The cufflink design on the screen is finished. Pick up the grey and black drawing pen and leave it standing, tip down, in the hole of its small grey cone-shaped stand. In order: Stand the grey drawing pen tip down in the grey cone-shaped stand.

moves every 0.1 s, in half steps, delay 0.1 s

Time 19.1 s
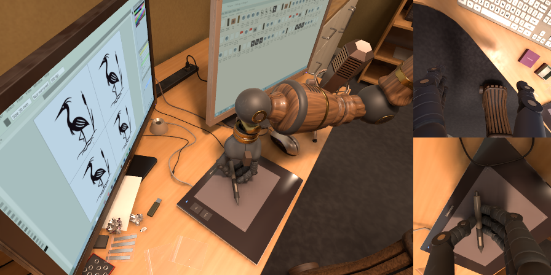C545 R526640356500600500600500509006t500481644i523505646m500505646r477506646e608591377 L481600205500600500482500598126t500576645i523426647m500426647r477426647e564558221

R496462496
R490460496 L501498501
R491476495 L500502500
L499502499
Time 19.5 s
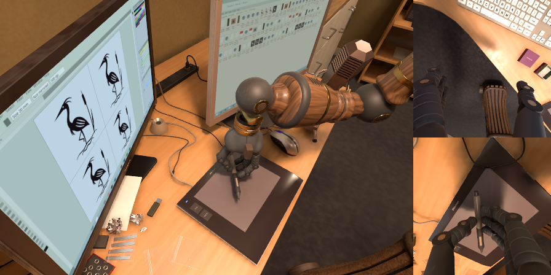C545 R525632356500600500600500508006t500481644i523505646m500506646r477506646e606590378 L481600206500600500482500598126t500576645i523426647m500426647r477426647e564558221

R499498499
hold
L503498500
hold
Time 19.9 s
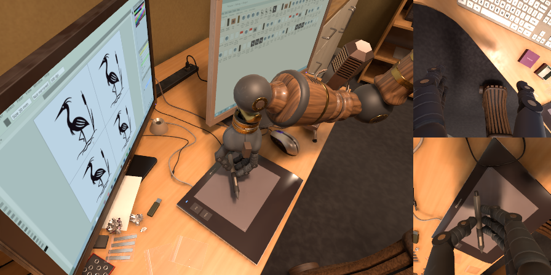C545 R524631355500600500600500509006t500481644i523505646m500506646r477506646e605590377 L481600206500600500482500598126t500576645i523426647m500426647r477426647e564557221

R503500503 L499500501
hold
hold
hold
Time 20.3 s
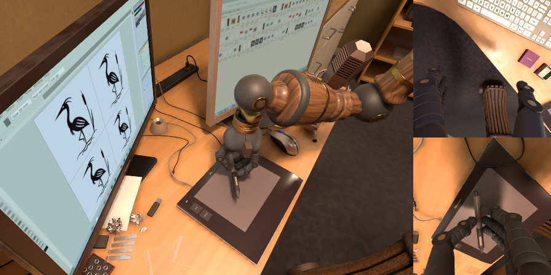C545 R524631356500600500600500508006t500481644i523505646m500506646r477506646e605590378 L480600206500600500482500598126t500576645i523426647m500426647r477426647e563557221

hold
R503498500 L503498500
R493498504504506504500 L499500501
R476494510514514511500 L497502503
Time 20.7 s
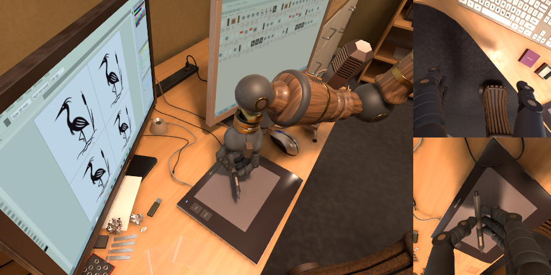C545 R524631355500600500600500509006t500481644i523505646m500506646r477506646e605590378 L481600205500600500482500598126t500576645i523426647m500426647r477426647e564557220

R459490516526522519500
R450490521535528528500i500495497r500496498
R444488527542528532500 L501498499
R437482531549522533500 L501498499
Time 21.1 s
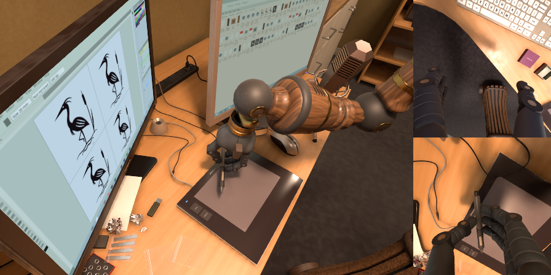C545 R517630359490598514599510496006t500481644i523505646m500505646r477506646e604592368 L481600206500600500482500598126t500576645i523426647m500426647r477426647e564557221

R433476533554512530500
R431472534559502526500 L501500499
R433468535560494521500
R439464538561488517500
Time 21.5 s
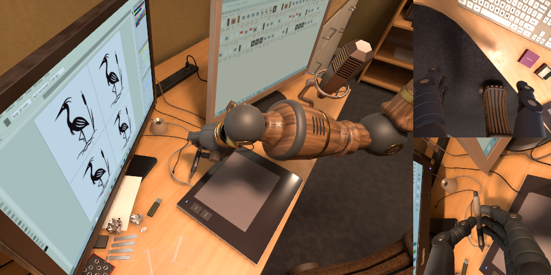C545 R500624368471578555592538494006t500481644i523504645m500505646r477506646e601594351 L480600206500600500482500598126t500576645i523426647m500426647r477426647e563557221

R446466539562484510500
R446470539561480506500
R446474542562478504500
R451478548561478503500
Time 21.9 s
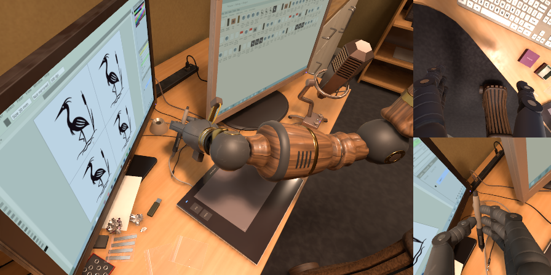C545 R489617376460548578588543519006t500481644i523504645m500505646r477506646e596593346 L481600206500600500482500598126t500576645i523426647m500426647r477426647e564558221

R460484556557478502500
R467490566555478500500
R475498567548480499500
R479502566538482498500
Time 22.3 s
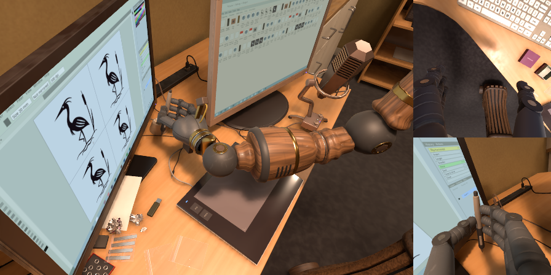C545 R477612389444506583581525553006t500481644i523504645m500505646r477506646e593592354 L481600205500600500482500598126t500576645i523426647m500426647r477426647e564558220

R484504560528486499500 L499500501
R487504548517492500500
R488504530508496500500
R497500511
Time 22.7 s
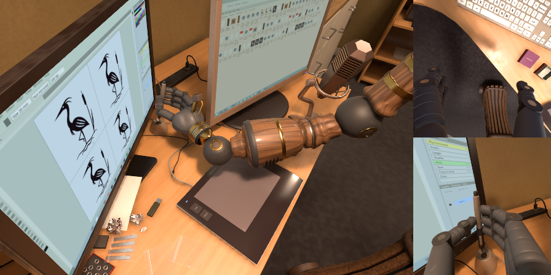C545 R473612402435488576575511566006t500481644i523504645m500505646r477506646e591591364 L480600206500600500482500598126t500576645i523426647m500426647r477426647e563557221

hold
L499500501
L497500503
hold
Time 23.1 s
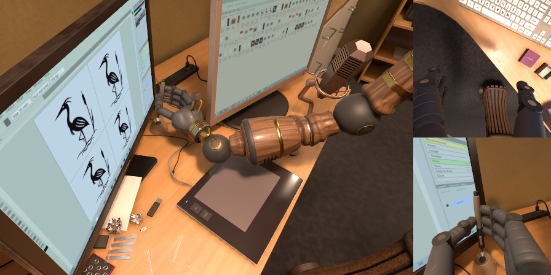C545 R472612403435487575574510566006t500481644i523504645m500505646r477506646e590590365 L481600205500600500482500598126t500576645i523426647m500426647r477426647e564557221

hold
R503498500
R504496498
R501496496
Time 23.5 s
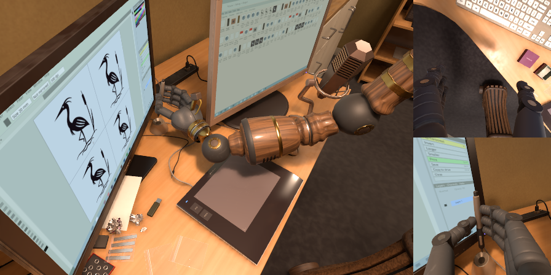C545 R472613404435487575575510566006t500481644i523504645m500505646r477506646e591590365 L480600206500600500483500598126t500576645i523426647m500426647r477426647e563557221

L499500499
R496500496 L499502499
hold
Rt500506499i500497499m500498500r500495498
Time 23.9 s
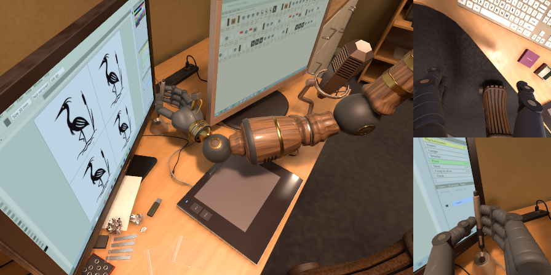C545 R472612403435487575574510566006t500481644i523504645m500505646r477506646e591590365 L480600206500600500482500598126t500576645i523426647m500426647r477426647e564557221

R501504499
R501510499499500499500
R499518499t500507498i500495498
R497524500
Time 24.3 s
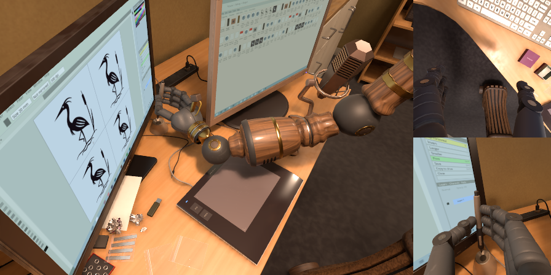C545 R472613403435488575574510566006t500481645i523505646m500505646r477506646e590590364 L481600206500600500482500598126t500576645i523426647m500426647r477426647e564557221

R497524500
R497522500
R497518500
R499516501
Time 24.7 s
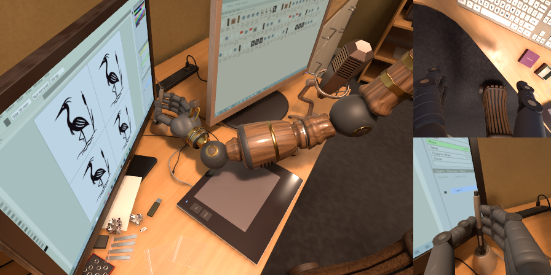C545 R471619403435488575574510566006t500481645i523504645m500505646r477506646e587590363 L481600206500600500482500598126t500576645i523426647m500426647r477426647e564557221

R499514501
R497512500
R499508499
R500506500
